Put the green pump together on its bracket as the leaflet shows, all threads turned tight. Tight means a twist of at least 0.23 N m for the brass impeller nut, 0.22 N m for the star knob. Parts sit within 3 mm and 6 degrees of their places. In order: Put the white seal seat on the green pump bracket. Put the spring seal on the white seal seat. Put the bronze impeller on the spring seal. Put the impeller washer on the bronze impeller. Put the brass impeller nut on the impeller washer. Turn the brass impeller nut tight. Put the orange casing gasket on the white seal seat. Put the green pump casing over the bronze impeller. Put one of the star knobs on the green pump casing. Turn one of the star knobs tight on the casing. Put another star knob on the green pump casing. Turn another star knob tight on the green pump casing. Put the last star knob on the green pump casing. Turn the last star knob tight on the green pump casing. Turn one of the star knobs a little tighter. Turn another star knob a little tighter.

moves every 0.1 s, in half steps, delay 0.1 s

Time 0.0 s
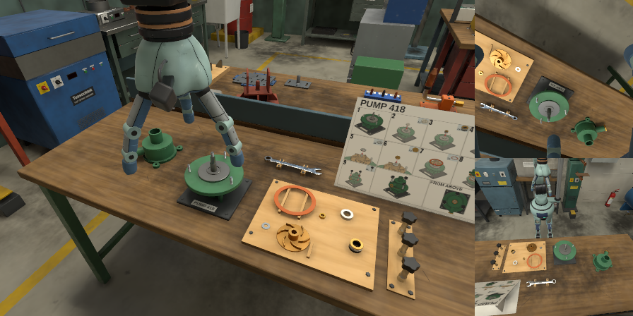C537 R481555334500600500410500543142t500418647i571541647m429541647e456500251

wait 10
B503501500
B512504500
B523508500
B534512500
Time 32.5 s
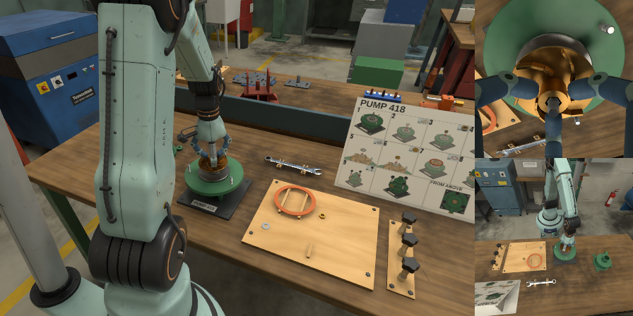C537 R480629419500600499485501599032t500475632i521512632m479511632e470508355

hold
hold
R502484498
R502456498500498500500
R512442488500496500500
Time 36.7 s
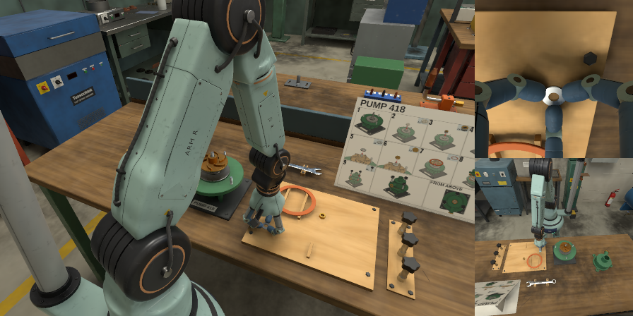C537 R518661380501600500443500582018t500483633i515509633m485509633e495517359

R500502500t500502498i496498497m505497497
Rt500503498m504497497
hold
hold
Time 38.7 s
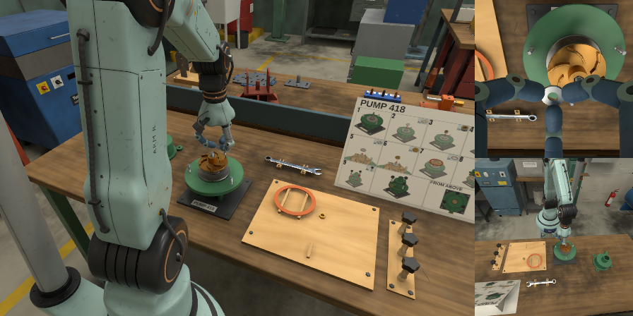C537 R485612414501600500443501582018t500482632i515509632m486508632e469503340

R475538528
R490546513
R497530504
R498510500
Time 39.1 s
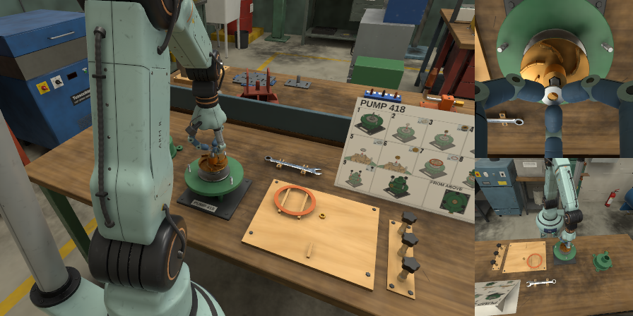C537 R480620419501600499443501582018t500482632i515509632m486508632e469506349

hold
R500500500
hold
Ri497497498m503497498
R500502500
R500506500
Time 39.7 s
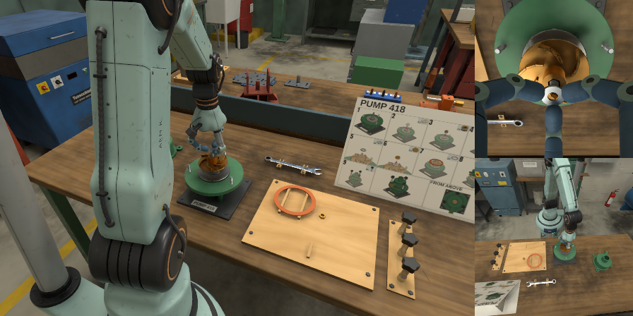C537 R480620419500600500443500582018t500481632i515509632m486508632e470506349

R500510502
R500512502
R500512502
R500512500
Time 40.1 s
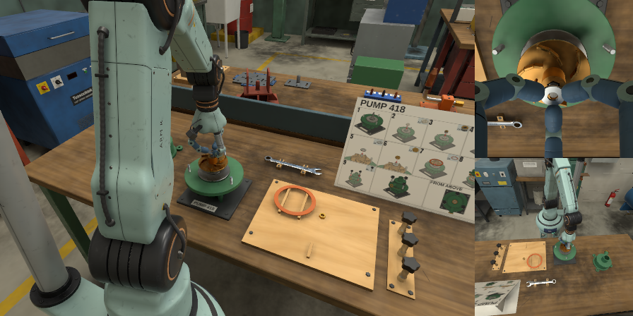C537 R480622419500600500443500582018t500481632i515509632m486508632e470506350

R500512500
R500510500
R500510500
R500510500
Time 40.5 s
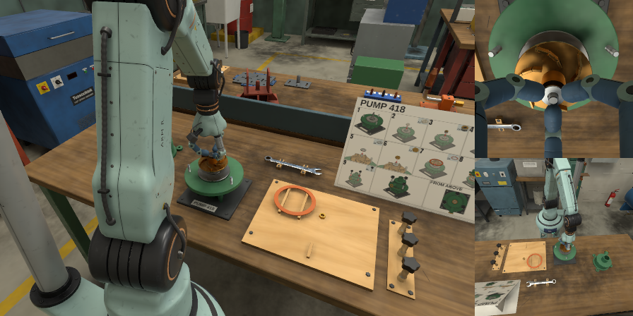C537 R480625419500600500443500582018t500481632i515508632m486507632e470507352

R500508500
R500504500
hold
hold
R500500500
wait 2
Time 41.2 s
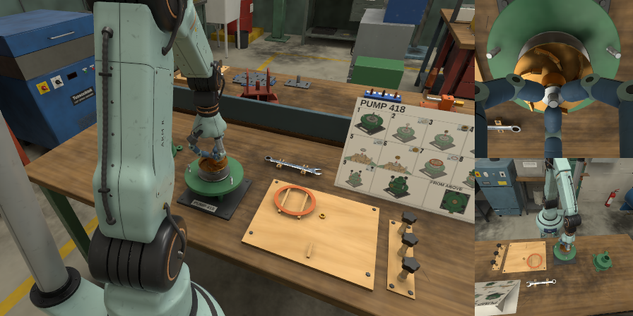C537 R480626419500600500443500582018t500482632i515508632m485507632e470507353

hold
Rt500502499i498499499m502499499
Rt500501500i499500500m501500500
Rt500498500i502501500m498501500
Rt500496500i504502500m496502500
Rt500494500i505503500m494504500
Rt500496500i504503500
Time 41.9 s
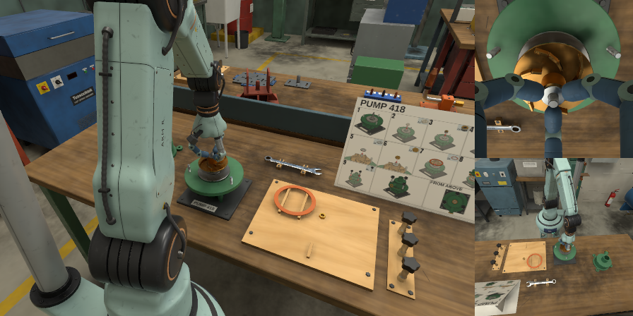C537 R480626419500600500443500582020t500481632i516508632m485508632e470507353

hold
hold
R500490500
R502464498
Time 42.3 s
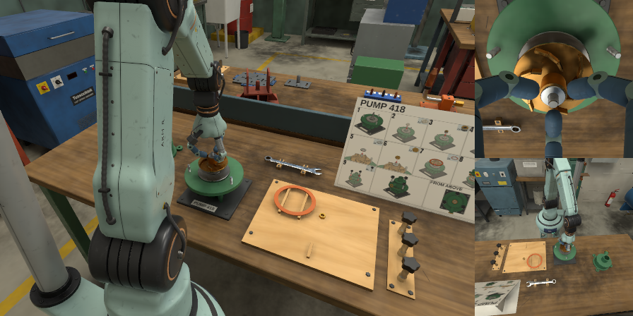C537 R480626419500600500443500582031t500476632i520511632m480511632e470507353

R513450494500498500500
R541464484500496500500
R569492475500494500500
R593522466500492500500
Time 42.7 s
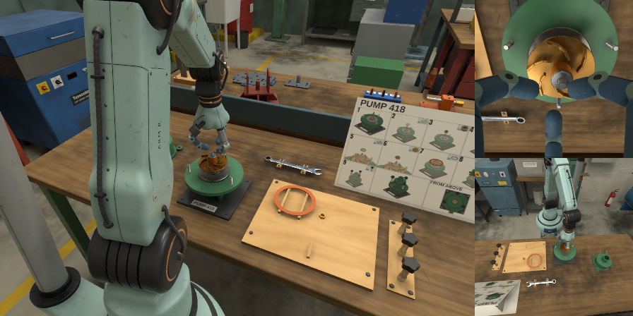C537 R484618417500600500442500581031t500476632i521511632m479512632e470505347

R606542460500492500500
R612550457498490498500
R610550459498490498500
R608550459500488498500
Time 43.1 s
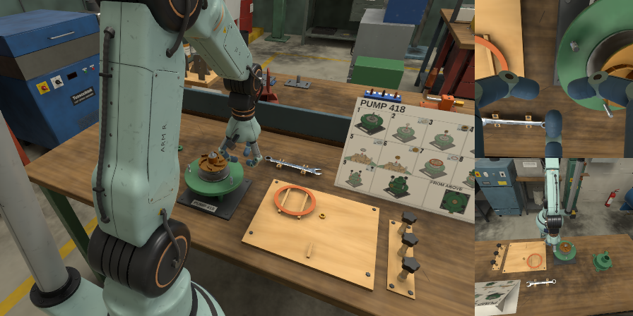C537 R506625409500600500436500577031t500476632i521511632m479512632e476507349

R610550459500488498500
R610550459500490498500
R612550457500490498500
R610550459498488498500
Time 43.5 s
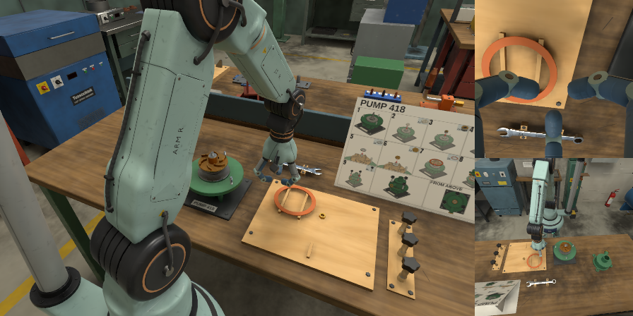C537 R530636400499600500430499572031t500476632i521511632m479512632e488512354

R610552459498488498500
R606554460500490498500
R586554467500494498500
R552554480498496498500
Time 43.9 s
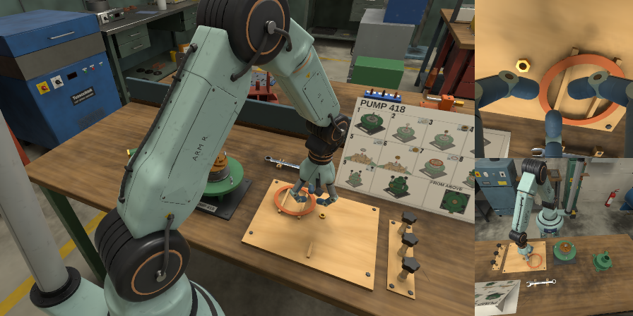C537 R554647391499600500424499565031t500476632i521511632m479512632e505521357

R521546493
R506524499
R500506500500500498500
hold
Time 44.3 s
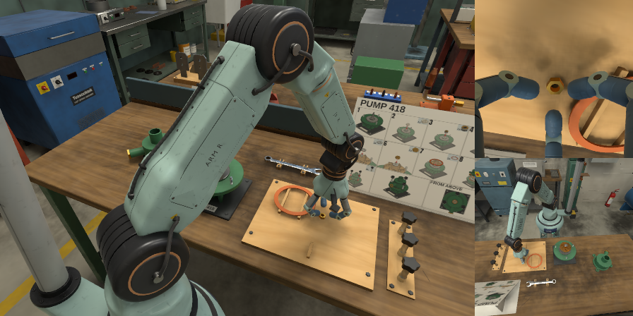C537 R561657388499600500423500564031t500476632i521511632m479512632e512528359

hold
R500510502
R498522502
R498526502
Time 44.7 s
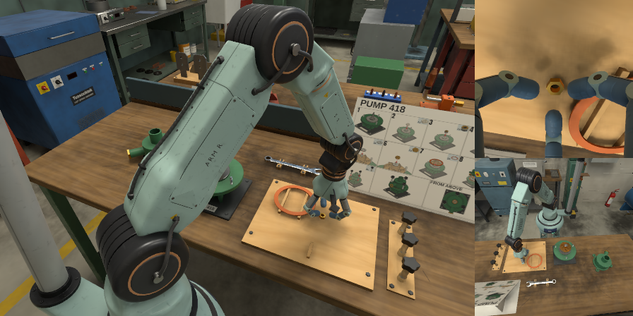C537 R561657388500600500423500564031t500476632i521511632m479512632e513528360

R498522500
R500514500
hold
Rt500500501i500501501m500500501
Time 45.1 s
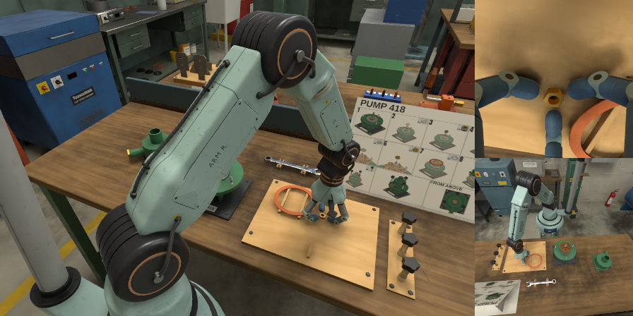C537 R561662388500600500423500564031t500476632i521511632m480512632e514530361

hold
Rt500505501i496499501m503498501
Ri496498501m504498501
R500502500m504498500
Rt500504500i496498500m504498500
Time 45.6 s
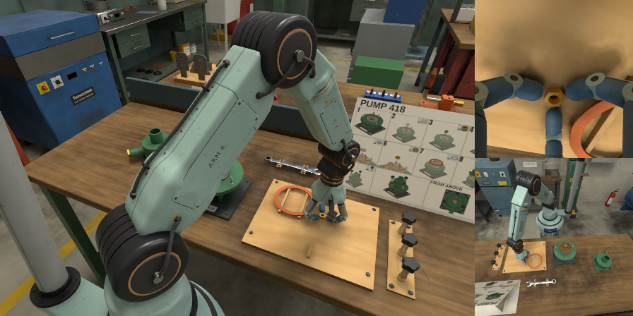C537 R561662388500600500423500564024t500480633i518510632m482510632e514530361

Ri496497500m504497500
Rt500503500i496497500m504498500
R500500500t500503500i496498500m504498500
Rt500504500i496498500m504498500
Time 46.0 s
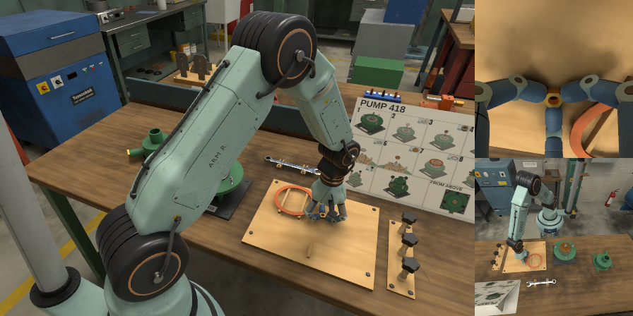C537 R561662388500600500423500564015t500484632i514508632m487508632e514530361

R500502500t500500499i499499499m501499499
Rt500501498i496498497m504498497
Rt500502497i495497496m505497496
hold
R500500500
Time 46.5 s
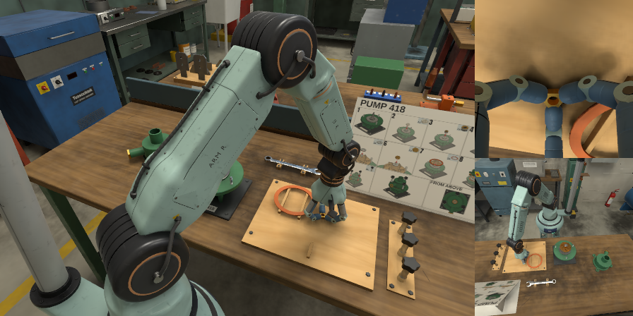C537 R561662388500600500423500564013t500484632i512507632m488507632e514530361

hold
Rt500502499
R500498500
R500486500
R498470500500498500500
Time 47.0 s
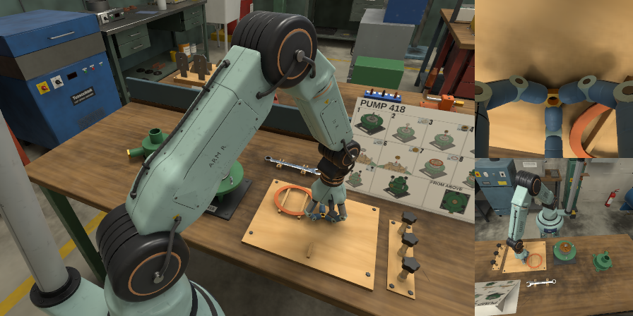C537 R561661388500600500423500564013t500484631i512507632m488507632e514530361

R496446501500488500500
R491426503500478500500
R472412510500466500500
R450410518500454500500
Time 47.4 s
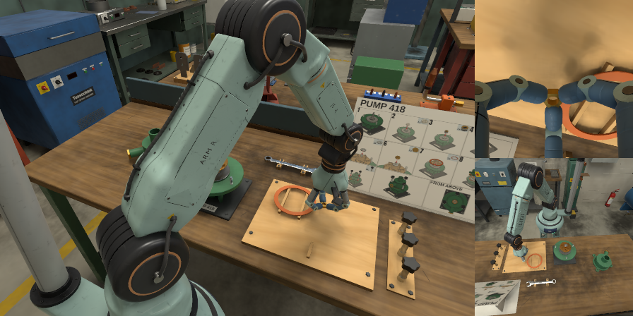C537 R560650388500600500418500557013t500484631i512507632m488507632e509524358

R423420528500444500500
R405440535500440502500
R392452541500434502500
R385458544500430500500
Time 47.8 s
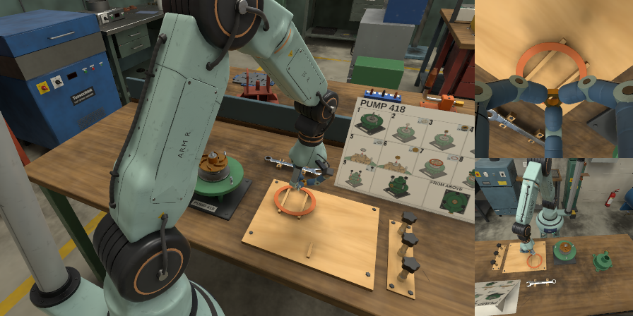C537 R541632395500600500401500513013t500484631i512507632m488507632e493513352

R386462542500432500500
R384460544500430502500
R385460544500430502500
R383460546500430502500
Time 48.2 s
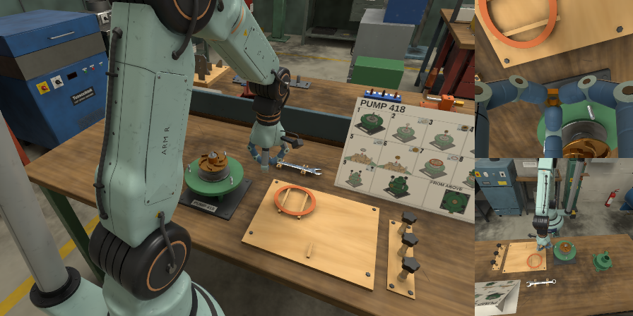C537 R516623405501600500408501461013t500484631i512507632m488507632e479507348

R385462544500434502500
R385464544500436502500
R394478540500446502500
R411496534500458502500
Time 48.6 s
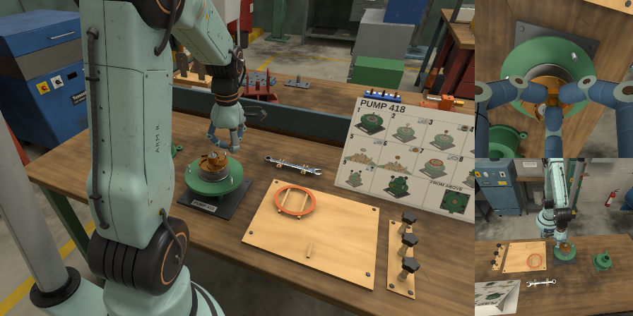C537 R491615414501600500438501422013t500484631i512507632m488507632e471504344

R444524523500470502500
R471542514500478502500
R491532505
R498510502502498502500
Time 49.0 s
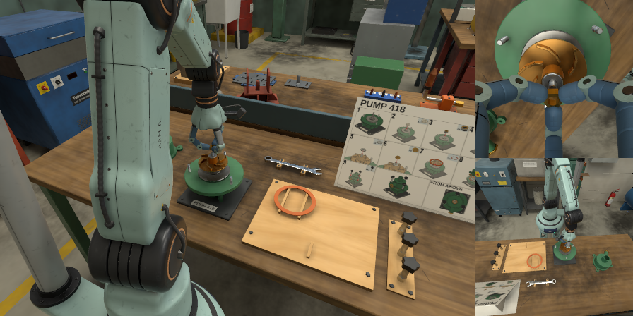C537 R480620419501600499456500410013t500484631i512507632m488507632e469506348

hold
hold
R502502500
R502506500
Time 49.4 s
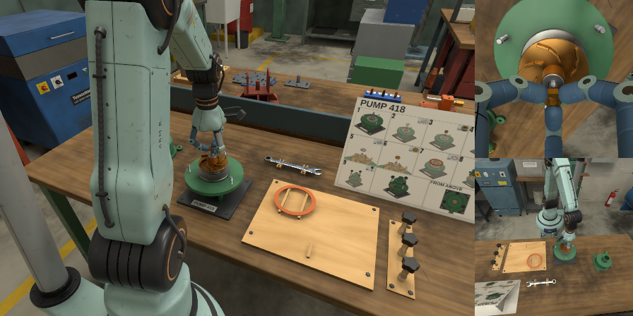C537 R480620419500600500456500410013t500484631i512507632m488507632e469506349

R500508500
R500510500
R500512500
R500512500
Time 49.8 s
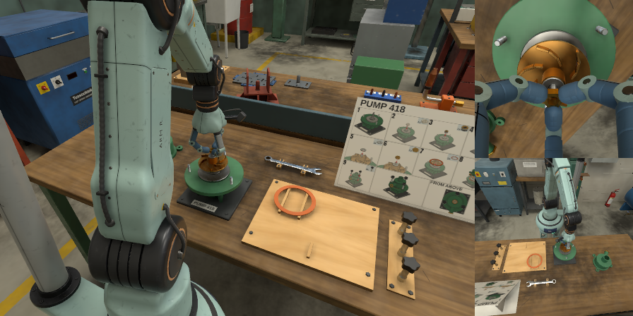C537 R480622419500600500456500410013t500484631i512507632m488507632e470506350

R500510500
R500510500
hold
R500504500i497497498
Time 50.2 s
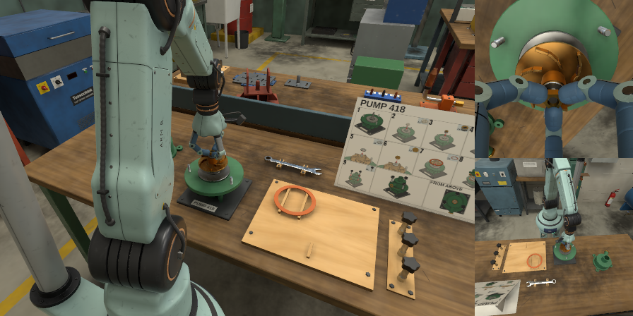C537 R480624419500600500456500410013t500485631i512507631m488507631e470507351

Rm504497498
hold
R500500500
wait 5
R502502500500514500500
R502502500500536500500
R500502502500568500500
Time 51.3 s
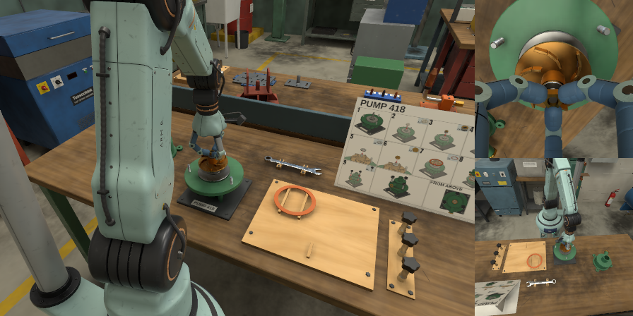C537 R480624419500600500452500412013t500484631i513506631m488507632e470507351

R500502502500598500500
R502502502500610500500
R502502502500610500500
R502502502500612502500
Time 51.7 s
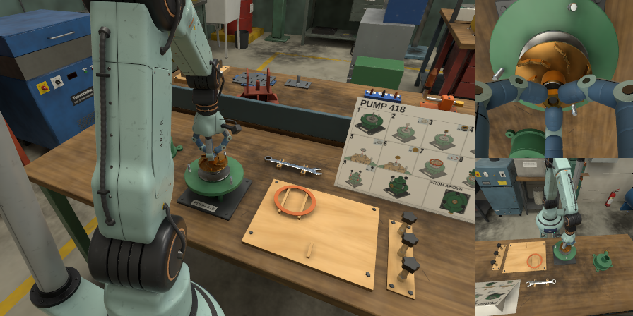C537 R480624419501600500408501460013t500484631i513506631m488507632e470507351

R502502502500614502500
R502502500500614500500
R502502500500614500500
R502502500500612500500i495499498
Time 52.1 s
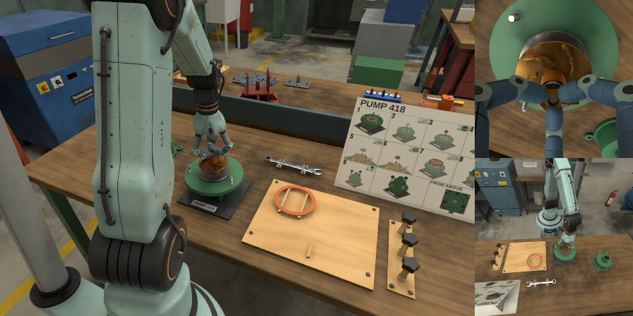C537 R480624419501600500410501543013t500484631i513506631m488507631e470507352

R502502500500612502500
R502502500500614502500
R504502501500612500500
R504502501500614500500
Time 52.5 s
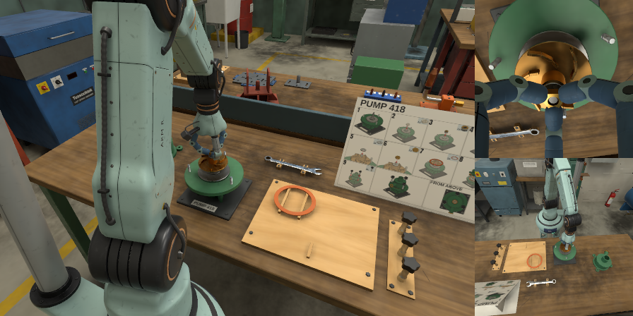C537 R480624419500600499472501596013t500484631i513506631m488507631e470507352

R502502500500614500500
R502502500500614500500
R502502500502612500500
R502502498502614500500
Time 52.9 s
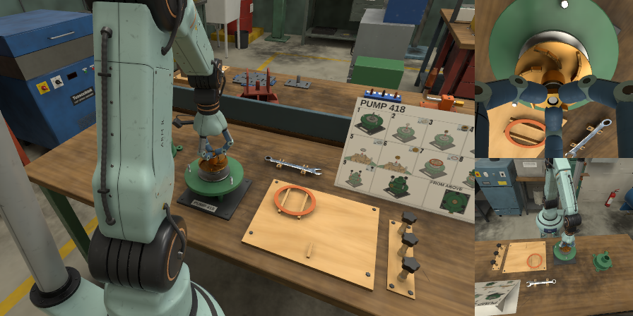C537 R480624419500600499554501584013t500484631i513506631m489506631e470507352

R502502498500614500500
R502502498500612500500
R500502498500614500500
R500502498500612502500
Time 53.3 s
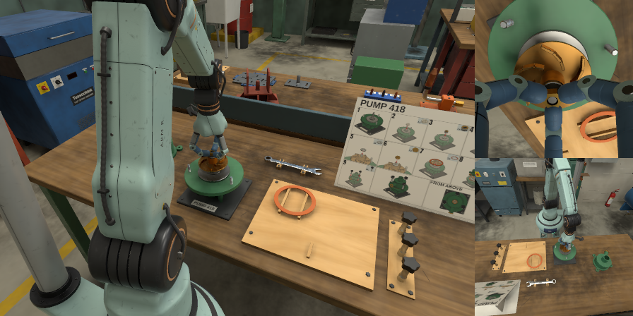C537 R480624419500600500599500513013t500484632i513506631m488506631e470507352

R500502500500614502500
R500502500500612500500
R500502500500612500500
R500502500500612500500
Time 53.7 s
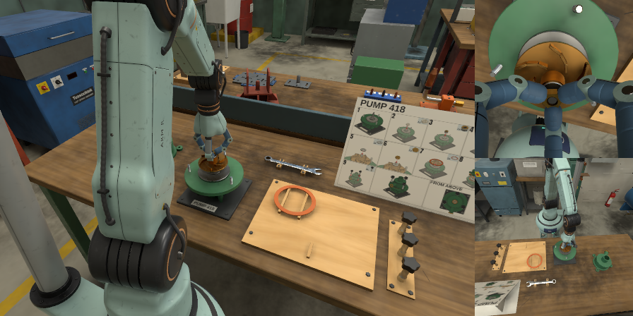C537 R480624419499600500575500434013t500484632i512506631m488506631e470507351

R500502500500604500500
R500502500500564500500
R500502500500524500500
hold
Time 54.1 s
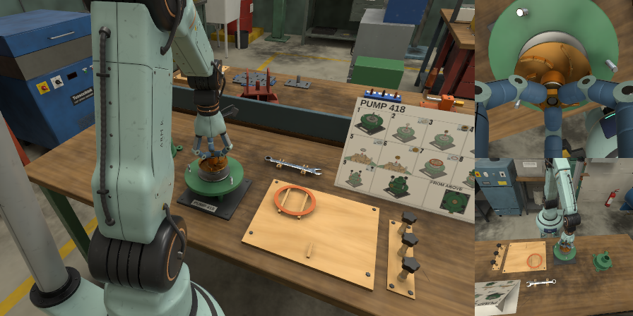C537 R480625418500600500514500401013t500484632i512506631m488506631e470507351

hold
R502500502500494500500t500502499i497498498m502498498
R502500502500486500500t500501500i499499500m501499500
R500502502500466498500t500499500i501500500m499500500
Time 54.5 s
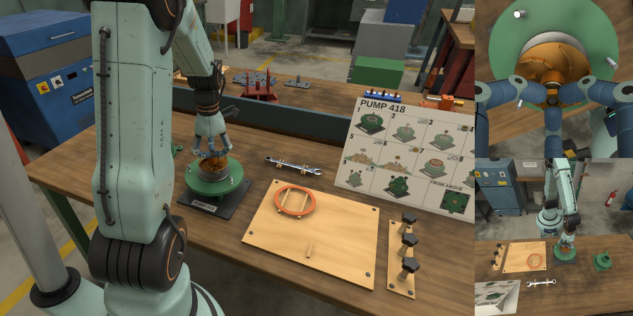C537 R480624418500600500514500401013t500484632i512506631m488506632e470507351

R500502502500440498500t500496500i503502500m498502500
R500500502500416500500t500495500i504502500m497502500
R500500500498398500500t500497500
R500500500498392500500
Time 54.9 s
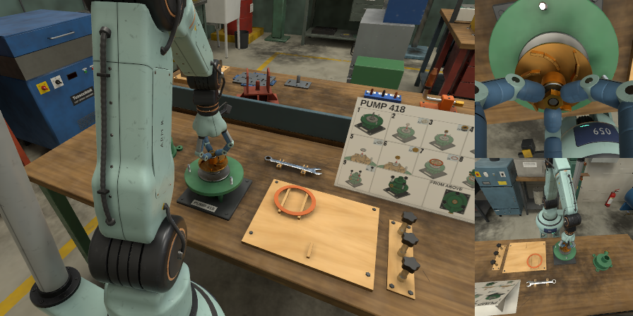C537 R480625419500600501554500416019t500481632i515508632m485507632e470507351

R500500500500390500500i502501500m498502500
R500500500500390500500
R500498500500390500500i501501500
R500498500500390500500t500500501i501501501
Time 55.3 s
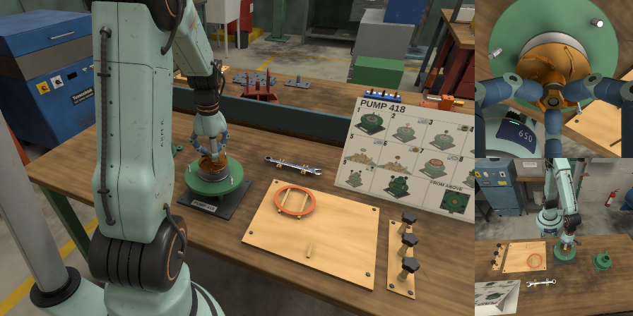C537 R480625419500600500598500482024t500479632i517509632m483509632e470507352

R500500500500392500500
R500500500500392500500
R500500500500390500500
R500500500498388500500
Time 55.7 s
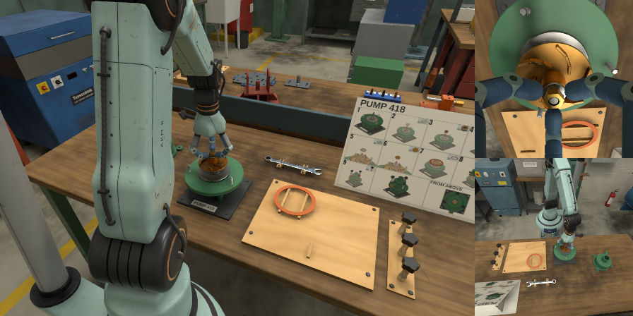C537 R480624419500600500585500553025t500479633i518510633m482510632e470507351

R500500500498390498500
R500500500500390500500
R500500500500390500500
R500500500500390500500
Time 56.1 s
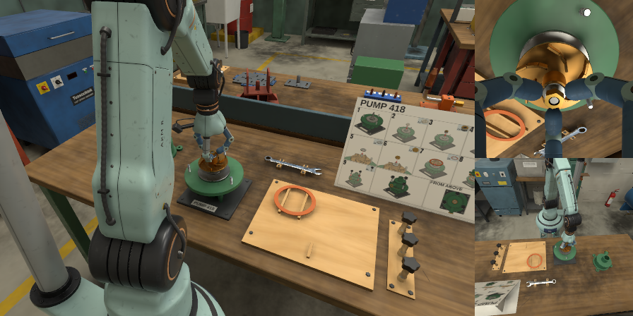C537 R480624419500600500507500600025t500479633i518510633m482510632e470507351

R500498500500390500500
R500498500500390500500
R500500500500388500500
R500500500500390500500
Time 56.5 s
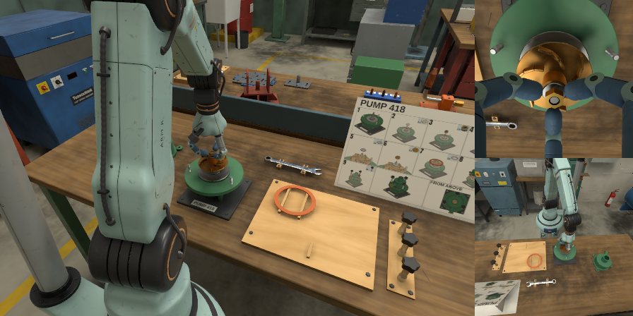C537 R480624419500600500431500572025t500479633i518510633m482510632e470507351

R500500500500390500500
R500500500500390498500
R500500500500390498500
R500498500498390500500
